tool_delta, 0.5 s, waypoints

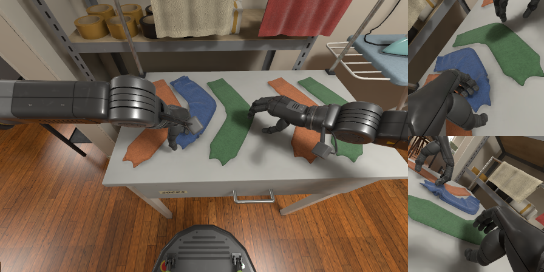R 171 389 320, -35 89 29, -68 -45 58, 47, tips 15 16 125, 21 78 125, 4 78 125, -12 78 122, -28 80 110. L -70 390 263, -4 99 -10, -37 -11 -92, 51, tips 15 -14 125, 21 -79 125, 4 -79 125, -13 -80 122, -28 -81 109. Base. Head 0 46. Camera 1252, 0 82 57, 100 0 0

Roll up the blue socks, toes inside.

R500500499500500500500t500500500i500501500m500500500r500499500l500500500 L500513520494500500501t500500499i499500500m500500500r500500500l500500500 B500499500
